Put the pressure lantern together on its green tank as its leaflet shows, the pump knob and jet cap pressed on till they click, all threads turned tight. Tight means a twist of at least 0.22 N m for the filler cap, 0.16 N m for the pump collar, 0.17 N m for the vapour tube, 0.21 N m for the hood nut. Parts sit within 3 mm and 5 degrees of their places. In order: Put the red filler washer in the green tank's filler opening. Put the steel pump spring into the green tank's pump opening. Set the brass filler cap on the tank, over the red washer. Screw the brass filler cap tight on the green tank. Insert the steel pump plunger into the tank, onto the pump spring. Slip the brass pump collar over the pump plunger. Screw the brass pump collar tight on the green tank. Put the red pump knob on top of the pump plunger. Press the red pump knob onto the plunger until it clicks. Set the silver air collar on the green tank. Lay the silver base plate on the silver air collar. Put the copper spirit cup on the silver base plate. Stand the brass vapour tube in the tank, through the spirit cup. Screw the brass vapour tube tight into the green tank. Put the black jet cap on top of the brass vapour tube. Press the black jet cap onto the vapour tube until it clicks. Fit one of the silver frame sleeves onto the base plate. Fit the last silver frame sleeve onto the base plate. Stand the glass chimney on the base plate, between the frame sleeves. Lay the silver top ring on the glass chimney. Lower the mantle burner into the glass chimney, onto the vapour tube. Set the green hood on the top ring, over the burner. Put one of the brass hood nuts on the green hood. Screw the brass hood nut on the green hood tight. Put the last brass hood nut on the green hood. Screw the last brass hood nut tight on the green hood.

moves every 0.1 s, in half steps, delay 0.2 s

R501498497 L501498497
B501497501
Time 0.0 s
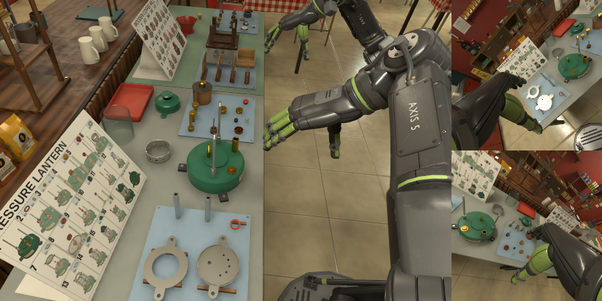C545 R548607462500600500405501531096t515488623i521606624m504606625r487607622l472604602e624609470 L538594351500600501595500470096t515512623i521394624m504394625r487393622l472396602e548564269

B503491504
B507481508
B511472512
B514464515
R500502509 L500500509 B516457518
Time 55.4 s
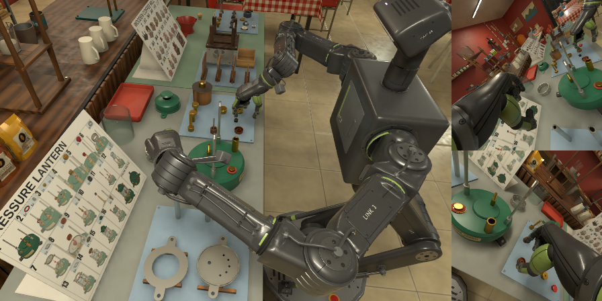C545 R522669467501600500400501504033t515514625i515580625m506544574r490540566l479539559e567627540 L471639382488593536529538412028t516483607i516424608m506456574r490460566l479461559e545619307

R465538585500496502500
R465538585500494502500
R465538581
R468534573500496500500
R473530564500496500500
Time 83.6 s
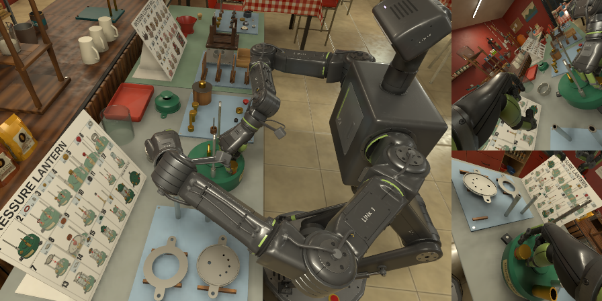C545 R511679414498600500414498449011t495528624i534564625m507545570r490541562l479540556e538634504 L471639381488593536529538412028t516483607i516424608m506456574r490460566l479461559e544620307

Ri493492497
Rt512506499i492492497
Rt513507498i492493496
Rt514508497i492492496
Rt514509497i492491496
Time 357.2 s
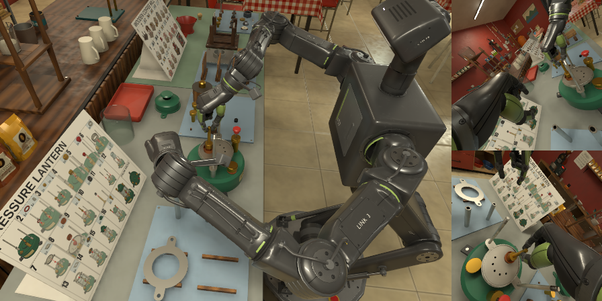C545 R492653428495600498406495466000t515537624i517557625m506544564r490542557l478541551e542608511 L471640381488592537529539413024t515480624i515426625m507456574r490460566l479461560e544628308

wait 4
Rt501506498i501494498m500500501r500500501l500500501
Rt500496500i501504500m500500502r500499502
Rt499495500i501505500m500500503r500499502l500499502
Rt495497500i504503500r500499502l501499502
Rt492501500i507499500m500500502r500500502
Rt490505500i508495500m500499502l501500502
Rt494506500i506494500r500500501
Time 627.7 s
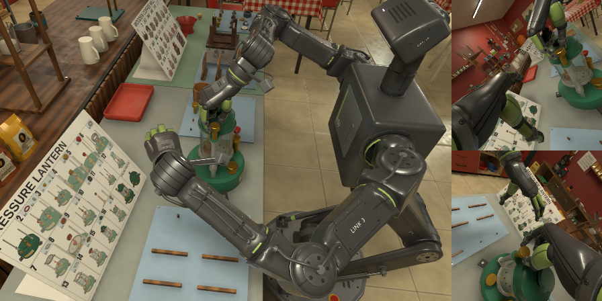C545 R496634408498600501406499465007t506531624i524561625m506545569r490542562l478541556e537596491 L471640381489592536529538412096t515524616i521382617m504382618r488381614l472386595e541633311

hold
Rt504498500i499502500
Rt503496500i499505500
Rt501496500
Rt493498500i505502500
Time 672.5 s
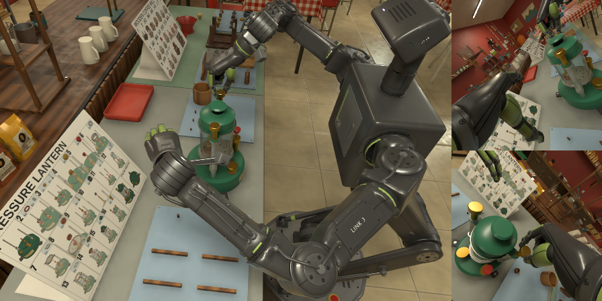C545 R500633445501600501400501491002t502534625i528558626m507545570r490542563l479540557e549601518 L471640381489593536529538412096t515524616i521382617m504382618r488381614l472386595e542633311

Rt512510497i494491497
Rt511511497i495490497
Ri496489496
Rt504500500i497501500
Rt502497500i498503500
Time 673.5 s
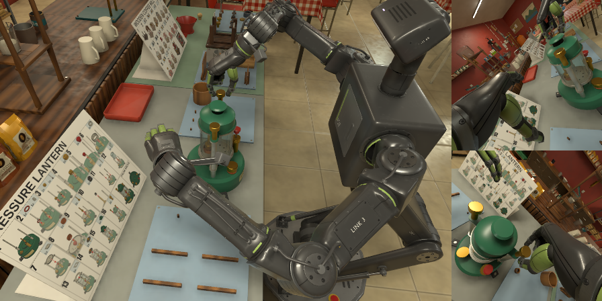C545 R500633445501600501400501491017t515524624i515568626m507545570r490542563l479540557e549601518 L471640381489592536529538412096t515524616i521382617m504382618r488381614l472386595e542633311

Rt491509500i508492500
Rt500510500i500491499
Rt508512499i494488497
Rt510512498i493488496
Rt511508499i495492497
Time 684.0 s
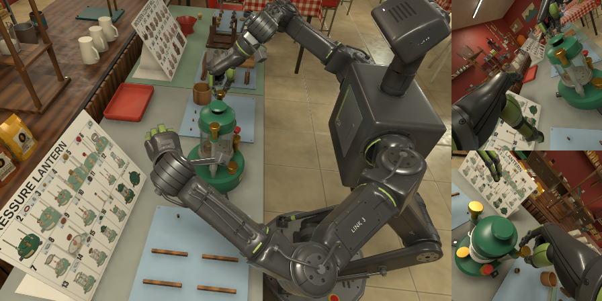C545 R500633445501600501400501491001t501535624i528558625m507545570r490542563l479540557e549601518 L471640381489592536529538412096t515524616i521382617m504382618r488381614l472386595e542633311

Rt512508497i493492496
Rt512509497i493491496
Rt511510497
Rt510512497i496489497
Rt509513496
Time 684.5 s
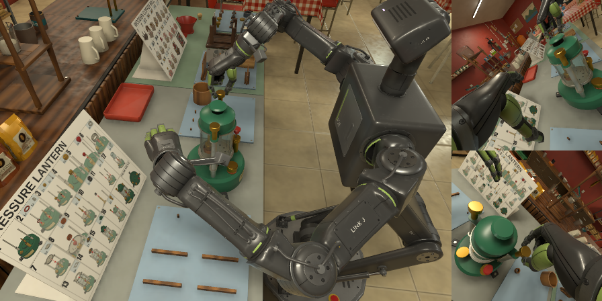C545 R500633445501600501400501491009t508530624i521563626m507545570r490542563l479540557e549601518 L471640381489592536529538412096t515524616i521382617m504382618r488381614l472386595e542633311

Rt503498500i497502500
Rt501495500i499504500
Rt499495500i501504500
Rt494498500i506502500
Rt488502500i511498500
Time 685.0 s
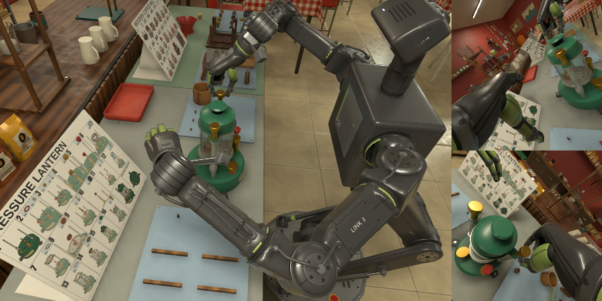C545 R500633446501600501400501491015t515526624i515567626m507545570r490542563l479540557e549601518 L471640381489593536529538412096t515524616i521382617m504382618r488381614l472386595e542633311

Rt485506500i514494500
Rt489508499i511492499
Rt497509499i504492499
Rt505511499i496489498
Rt510512499i493488497
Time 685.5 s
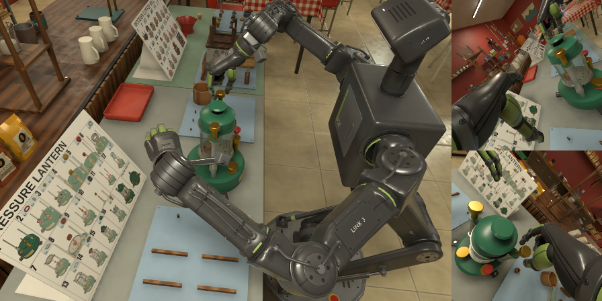C545 R500633445501600502400501491011t499529624i530564626m507545570r490542563l479540557e549601518 L471640381489593536529538412096t515524616i521382617m504382618r488381614l472386595e542633311

Rt511508500
Rt511508499i495492497
Rt511508499i494493497
Rt511509498i494493497
Rt512510497i494492496
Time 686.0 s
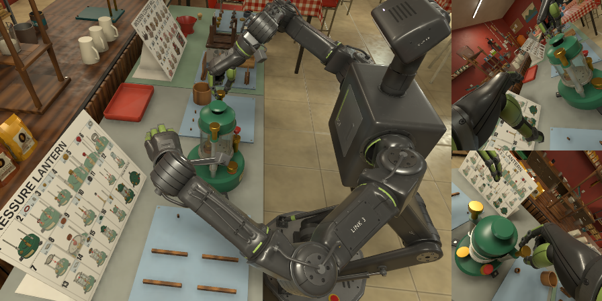C545 R500633445501600501400501491004t502532624i528558625m507545570r490542563l479540557e549601518 L471640381489592536529538412096t515524616i521382617m504382618r488381614l472386595e542633311

Rt512511496i494491496
Rt511512496i494491496
Rt510513496i495490496
Ri496489496
Rt501499499i497501500
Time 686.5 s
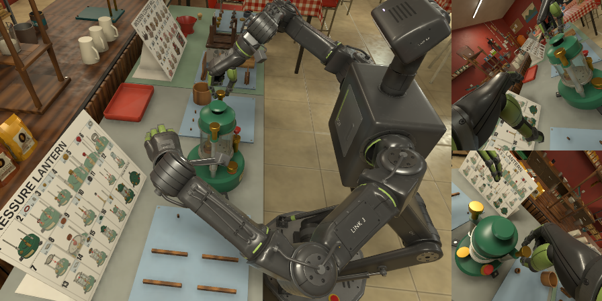C545 R500633445501600501400501491011t511528624i520563626m507545570r490542563l479540557e549601518 L471640381489592536529538412096t515524616i521382617m504382618r488381614l472386595e542633311

Rt499496499i499504500
Rt498495500i500505500
Rt495497500i503503500
Rt490500500i509500500
Rt485505500i513495500
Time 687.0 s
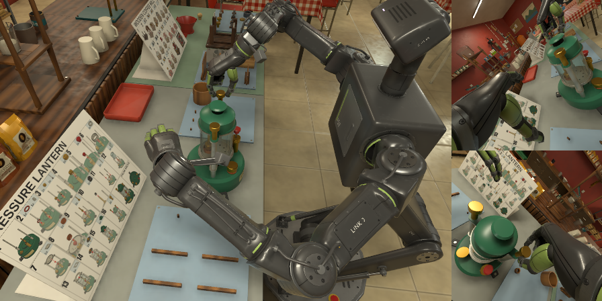C545 R500633445501600502400501491017t516525624i515568625m507545570r490542563l479540557e549601518 L471640381489592536529538412096t515524616i521382617m504382618r488381614l472386595e542633311

Rt486508500i513493500
Rt493509500i506492500
Rt503510500i499490499
Rt509512499i494488497
Rt510512498i494488496
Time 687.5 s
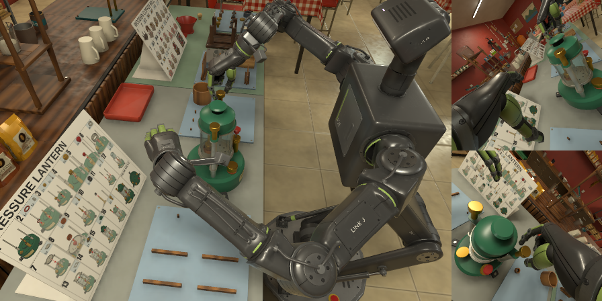C545 R500633445501600502400501491008t498531624i531562626m507545570r490542563l479540557e549601518 L471640381489592536529538412096t515524616i521382617m504382618r488381614l472386595e542633311

Rt511508499i495492497
Rt511507499i494492497
Rt512507499i493492497
Rt512508498i493492496
Rt513510497i494491496
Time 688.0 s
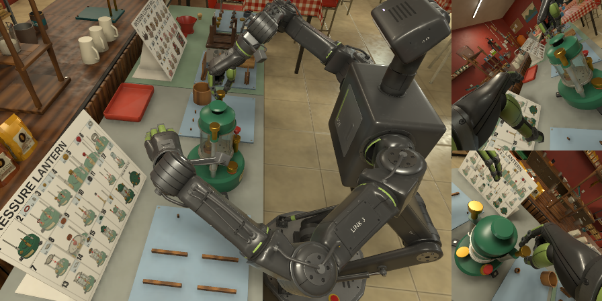C545 R500633446501600501400501491004t502533624i528559626m507545570r490542563l479540557e549601518 L471640381489593536529538412096t515524616i521382617m504382618r488381614l472386595e542633311

Rt512511496i494490496
Rt511512496i495489496
Rt510513496i496488496
hold
Rt501498500i498503500
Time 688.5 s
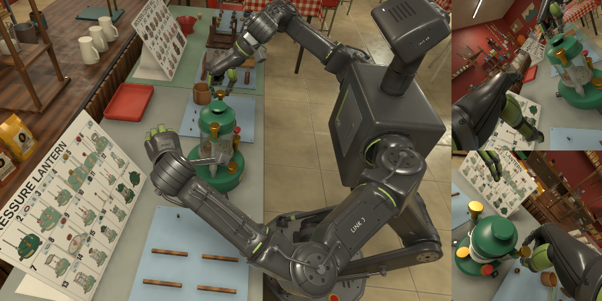C545 R500633445501600501400501491011t510528624i520564626m507545570r490542563l479540557e549601518 L471640381489592536529538412096t515524616i521382617m504382618r488381614l472386595e542633311

Rt499495500i499505500
Rt497495500i501504500
R502500502t492498500i507501500
Rt486503500i512497500
Rt485507500i514494500
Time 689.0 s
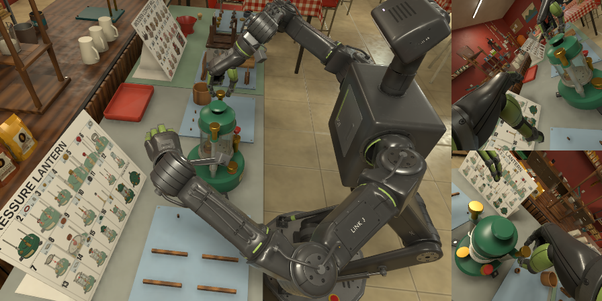C545 R500633445501600502400501491018t515524624i516569626m507545570r490542563l479540557e549601518 L471640381489592536529538412096t515524616i521382617m504382618r488381614l472386595e542633311

Rt490508500i509493500
Rt499509500i502491499
Rt507512499i495488497
Rt510513498i493487496
Rt511508499i494492497
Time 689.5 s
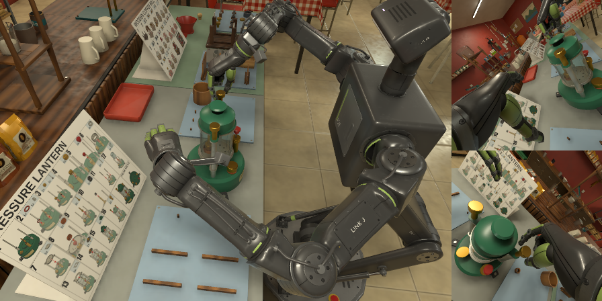C545 R500634445501600502400501491006t499532624i531561626m507545570r490542563l479540557e549601518 L471640381489593536529538412096t515524616i521382617m504382618r488381614l472386595e542633311

Rt511507499
Rt511507499i494492497
Rt511509498i494492497
Rt512509497i494492496
Rt513510497i494491496
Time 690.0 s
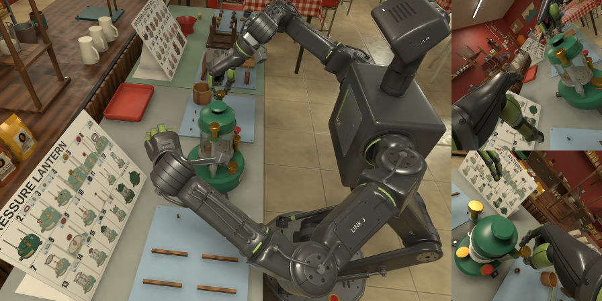C545 R500634445501600501400501491006t503532624i527560625m507545570r490542563l479540557e549601518 L471640381489593536529538412096t515524616i521382617m504382618r488381614l472386595e542633311

Rt512512496i494490496
Rt511513496
Ri498488497
Rt503499500i498501500
Rt502496500i499504500
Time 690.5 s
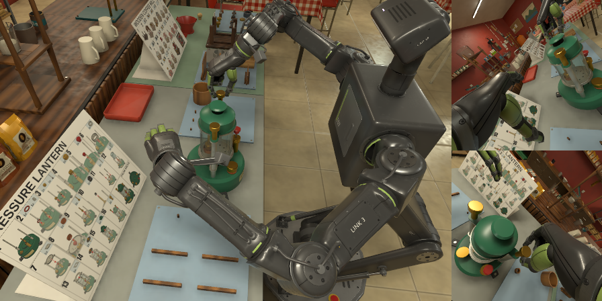C545 R500634445501600501400501491012t512528624i517565626m507545570r490542563l479540557e549601518 L471640381489593536529538412096t515524616i521382617m504382618r488381614l472386595e542633311

Rt500495500i500504500
Rt495497500i504502500
Rt489501500i510499500
Rt485506500i514495500
Rt487508500i512493500
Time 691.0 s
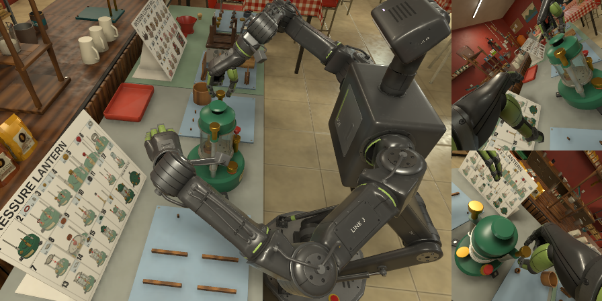C545 R500634445501600501400501491018t515524624i516569626m507545570r490542563l479540557e549601518 L471640381489592536529538412096t515524616i521382617m504382618r488381614l472386595e542633311

Rt495509499i505492499
Rt504511499i497489498
Rt510512499i493487497
Rt511508500i494491498
Rt511508499i495492497
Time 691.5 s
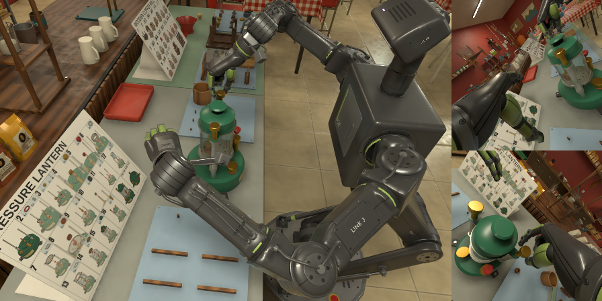C545 R500634445501600502400501491003t499534624i530559625m507545570r490542563l479540557e549601518 L471640381489593536529538412096t515524616i521382617m504382618r488381614l472386595e542633311

Rt511507499i495492497
Rt512508498i495492496
Rt512509497i494492496
Rt513510497i494492496
Rt513511497i494491496
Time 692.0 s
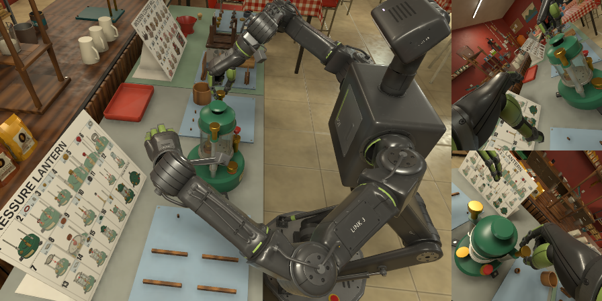C545 R500634446501600501400501491006t503531624i526560626m507545570r490542563l479540557e549601518 L471640381489593536529538412096t515524616i521382617m504382618r488381614l472386595e542633311

Ri495489496
Rt510513496i496488496
Rt504499500i496501500
Rt503497499i498503500
Rt501496500i499505500
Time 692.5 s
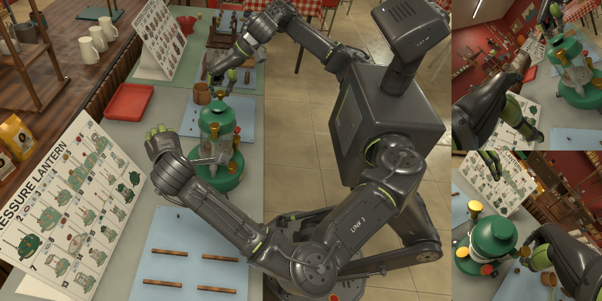C545 R500634446501600501400501491012t512528624i517565626m507545570r490542563l479540557e549601518 L471640381489593536529538412096t515524616i521382617m504382618r488381614l472386595e542633311

Rt498497500i502503500
Rt491499500i508500500
Rt486504500i513496500
Rt486507500i514493500
Rt492508500i508492500
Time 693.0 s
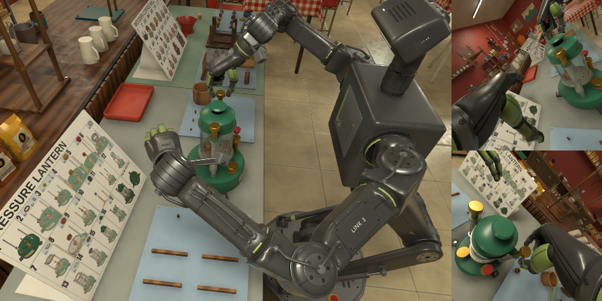C545 R500634445501600501400501491018t513524624i516569626m507545570r490542563l479540557e549601518 L471640381489592536529538412096t515524616i521382617m504382618r488381614l472386595e542633311

Rt501510500i501491499
Rt508512499i494488497
Rt510513498i493488496
Rt511508499i495492497
Rt511508499i495492497
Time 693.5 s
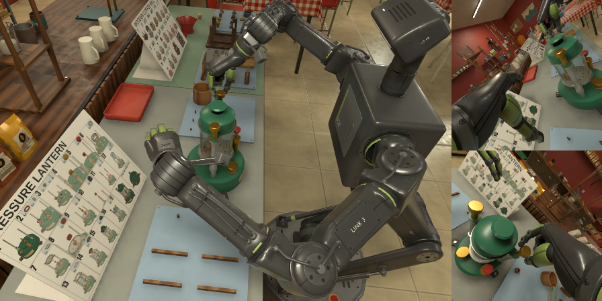C545 R500634445501600502400501491003t500533625i529558625m507545570r490542563l479540557e549601518 L471640381489593536529538412096t515524616i521382617m504382618r488381614l472386595e542633311

Rt511508499i494493497
Rt512509498i494493497
Rt512510497i493492496
Rt512511496i494491496
Rt511512496i495490496
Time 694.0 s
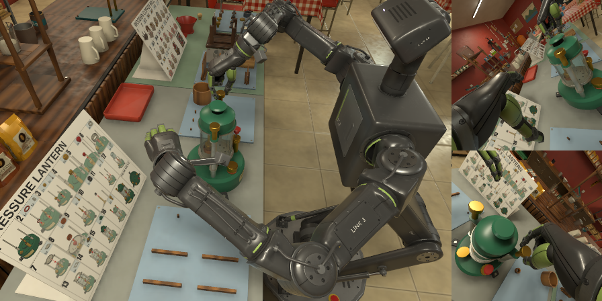C545 R500634445501600501400501491007t504530625i525560626m507545570r490542563l479540557e549601518 L471640381489592536529538412096t515524616i521382617m504382618r488381614l472386595e542633311

Rt509513496i496489497
hold
Rt500499499i497503500
Rt499495500i499505500
Rt497495500i500505500
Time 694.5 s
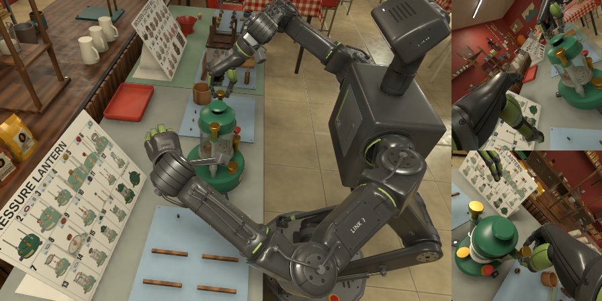C545 R500634445501600501400501491011t516528625i517564626m507545570r490542563l479540557e549601518 L471640381489592536529538412096t515524616i521382617m504382618r488381614l472386595e542633311

Rt493498500i505502500
Rt487502500i511498500
Rt485506500i514494500
Rt489508499i511492499
Rt497509500i503492499
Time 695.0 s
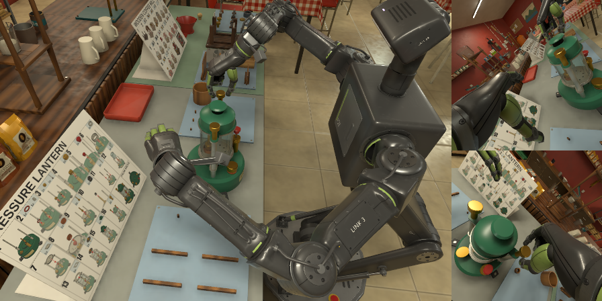C545 R500634446501600501400501491018t509524624i521569626m507545570r490542563l479540557e549601518 L471640381489593536529538412096t515524616i521382617m504382618r488381614l472386595e542633311

Rt505511499i496489498
Rt509512499i493488497
Rt511508499i495491497
Ri495492497
Rt512508499i495492497
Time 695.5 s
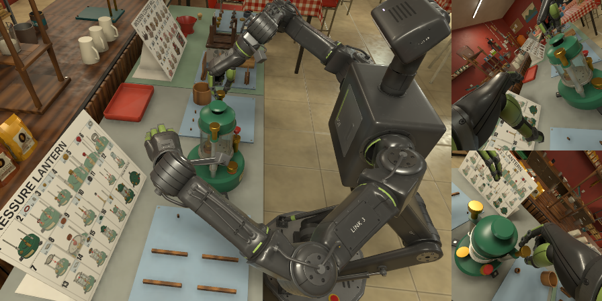C545 R500634445501600501400501491003t500534624i529558625m507545570r490542563l479540557e549601518 L471640381489593536529538412096t515524616i521382617m504382618r488381614l472386595e542633311

Rt512508498i494492496
Rt513509497i494492496
Rt513510497i494491496
Rt513511497i494490497
Ri494489496
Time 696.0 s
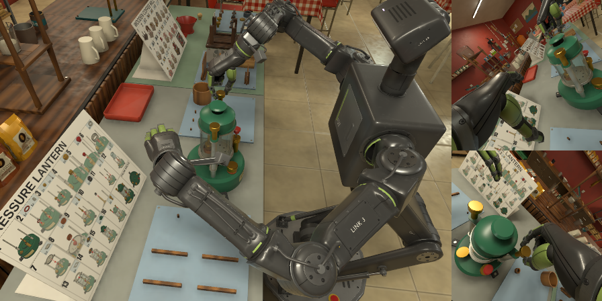C545 R500634445501600501400501491008t505530624i524562625m507545570r490542563l479540557e549601518 L471640381489593536529538412096t515524616i521382617m504382618r488381614l472386595e542633311

Rt509513496i496488496
Rt502500499i497501499
Rt500496499i499503500
Rt499495500i500504500
Rt496497500i503503500
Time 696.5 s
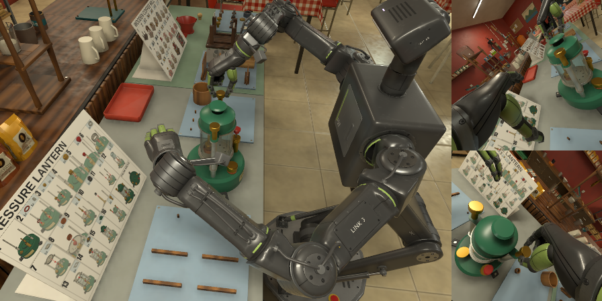C545 R500634445501600501400501491013t516528624i515565625m507545570r490542563l479540557e549601518 L471640381489592536529538412096t515524616i521382617m504382618r488381614l472386595e542633311

Rt490500500i509500500
Rt486505500i514496500
Rt486508500i513493500
Rt493509500i506492500
Rt502510500i499490499
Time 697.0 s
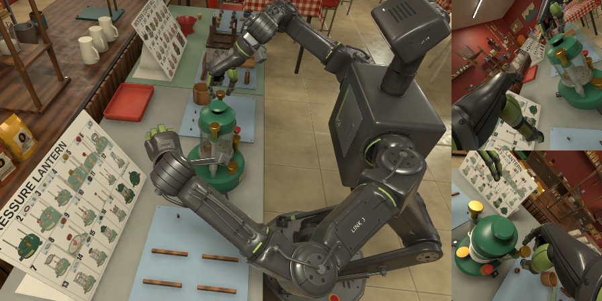C545 R500634445501600502400501491017t505525624i524568626m507545570r490542563l479540557e549601518 L471640381489593536529538412096t515524616i521382617m504382618r488381614l472386595e542633311

Rt509512499i494488497
Rt510512498i494488496
Rt511508499i495492497
Rt511507499i494492497
Rt512507499
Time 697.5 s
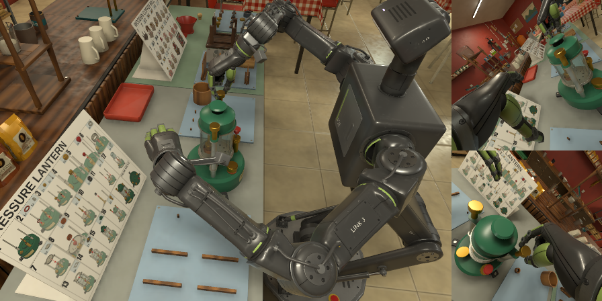C545 R500634446501600502400501491002t500534624i529558625m507545570r490542563l479540557e549601518 L471640381489593536529538412096t515524616i521382617m504382618r488381614l472386595e542633311

Rt513508498i494492496
Rt513509497i494492496
Rt513511497i494491496
Rt512512496i494490496
hold
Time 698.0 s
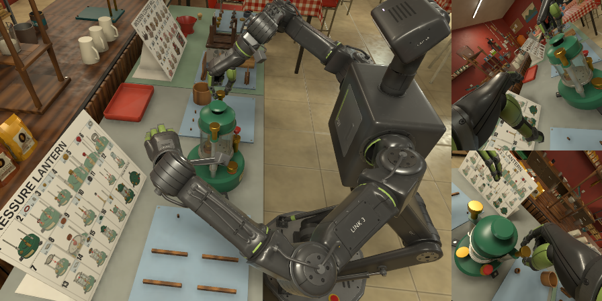C545 R500634446501600501400501491009t506530624i523562626m507545570r490542563l479540557e549601518 L471640381489593536529538412096t515524616i521382617m504382618r488381614l472386595e542633311

Rt509513496
Rt503498500i498502500
Rt501495500i499505500
Rt499496500i501504500
Rt493498500i507501500
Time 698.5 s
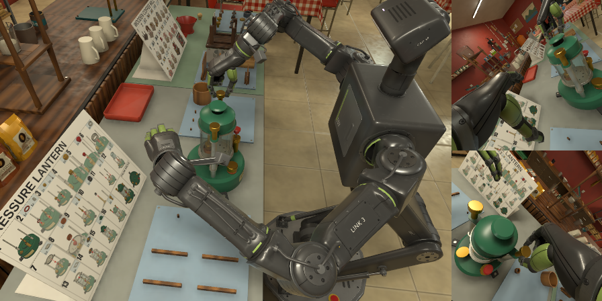C545 R500634445501600501400501491013t515528624i516566625m507545570r490542563l479540557e549601518 L471640381489593536529538412096t515524616i521382617m504382618r488381614l472386595e542633311

R502500502t487503500i512497500
Rt485507500i514493500
Rt490508500i509492500
Rt499509499i502491499
Rt506511499i495489498
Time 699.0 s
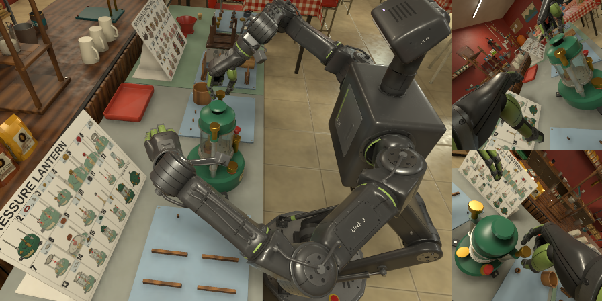C545 R500634445501600502400501491016t505525624i525567626m507545570r490542563l479540557e549601518 L471640381489593536529538412096t515524616i521382617m504382618r488381614l472386595e542633311

Rt510512498i493488496
Rt510507500i494492498
Rt511507499
Rt511507499i495493497
Rt511508498i494492496
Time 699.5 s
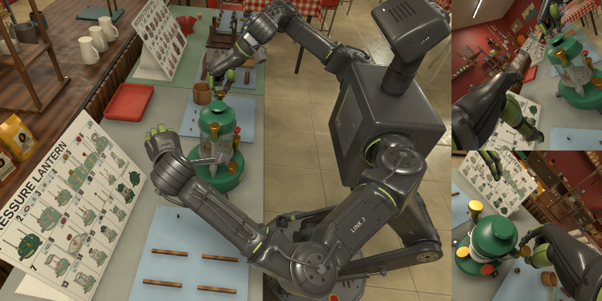C545 R500634445501600501400501491002t501535624i528558625m507545570r490542563l479540557e549601518 L471640381489593536529538412096t515524616i521382617m504382618r488381614l472386595e542633311

Rt512509497i494492496
Rt512510497i493491496
Rt512511496i494490496
Rt511512496
Ri498488496
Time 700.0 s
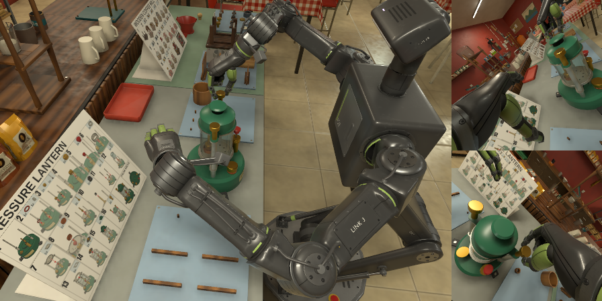C545 R500634445501600501400501491010t508529624i522563626m507545570r490542563l479540557e549601518 L471640381489593536529538412096t515524616i521382617m504382618r488381614l472386595e542633311

Rt503499500i498501500
Rt501496500i498504500
Rt500496500i500504500
Rt495497500i504502500
Rt489501500i510499500
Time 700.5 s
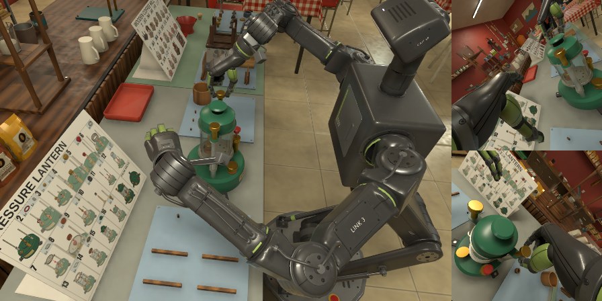C545 R500634445501600501400501491015t515526624i515567626m507545570r490542563l479540557e549601518 L471640381489593536529538412096t515524616i521382617m504382618r488381614l472386595e542633311

Rt485505500i514495500
Rt487508500i512493500
Rt495509499i505492499
Rt504511499i497490498
Rt510512499i494488497
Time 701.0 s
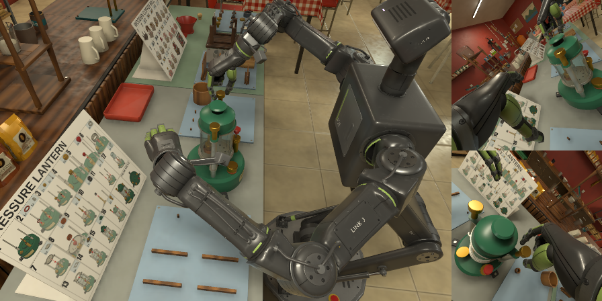C545 R500634445501600501400501491014t501527624i528566626m507545570r490542563l479540557e549601518 L471640381489593536529538412096t515524616i521382617m504382618r488381614l472386595e542633311

Rt511508500i494491498
hold
Rt511506499
Rt511507498i495492496
Rt512508498i494492496
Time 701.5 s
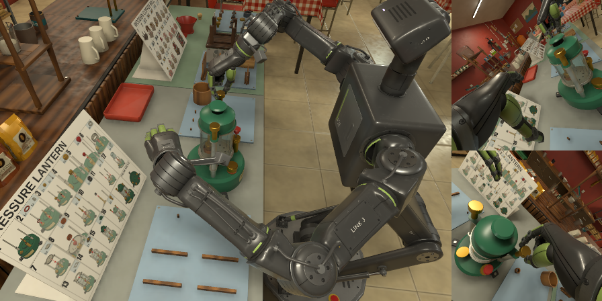C545 R500634445501600501400501491003t502534624i528559626m507545570r490542563l479540557e549601518 L471640381489593536529538412096t515524616i521382617m504382618r488381614l472386595e542633311

Rt512509497i493492496
Rt513510497i494491496
Rt512511496i495489496
Rt510512496i496488496
Rt504499500i496501500
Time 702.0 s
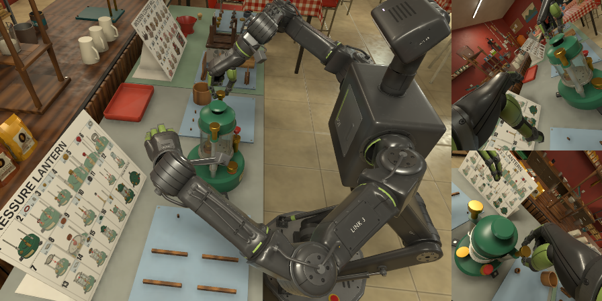C545 R500634446501600501400501491010t508529624i521564626m507545570r490542563l479540557e549601518 L471640381489593536529538412096t515524616i521382617m504382618r488381614l472386595e542633311

Rt502497500i498503500
Rt502496500i500505500
Rt498497500i502503500
Rt492499500i508500500
Rt486504500i513496500
